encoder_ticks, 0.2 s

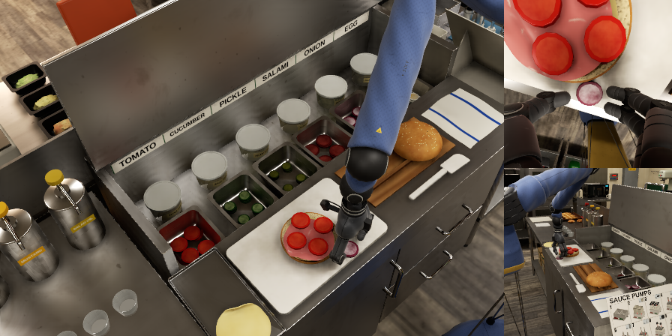R joints 110 -7 -128 107 -47 9 -68, 585 184 139, 0 -1 -100, -3 -100 1, 56, tips 0 -40 165, 15 39 166, -15 39 166. Torso joints 787. Base. Camera 338 897 1369, 39 -51 -77, -84 -53 -7
3303,1966,595,3263,1512,2149,1278,56,0,-40,165,15,39,166,-15,39,166,787,0,0,2048

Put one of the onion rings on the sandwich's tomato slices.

3280,1971,603,3257,1495,2131,1269,56,0,-40,165,15,39,166,-15,38,166,787,0,0,2048
